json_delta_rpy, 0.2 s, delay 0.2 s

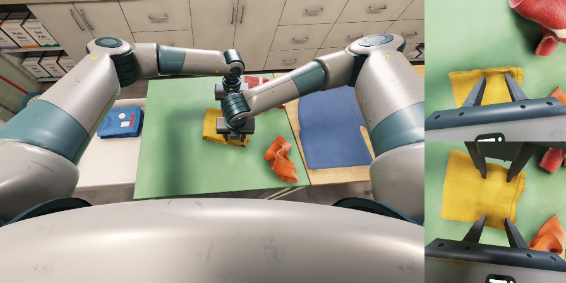R 446 -95 846, 16 -11 -98, -7 -99 10, 55. L 571 -90 846, -4 -10 -99, -7 -99 10, 55. Base. Head 0 63. Camera 119 -1 1468, 45 0 -89, 0 -100 0

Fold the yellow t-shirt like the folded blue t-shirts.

{"right": {"position": {"x": -0.3, "y": -2.8, "z": -0.6}, "rotation": {"roll": 1.1, "pitch": 0.1, "yaw": 0.0}, "grip": 0.51}, "left": {"position": {"x": -0.9, "y": -3.3, "z": -0.2}, "rotation": {"roll": 0.3, "pitch": 0.0, "yaw": 0.0}, "grip": 0.51}}
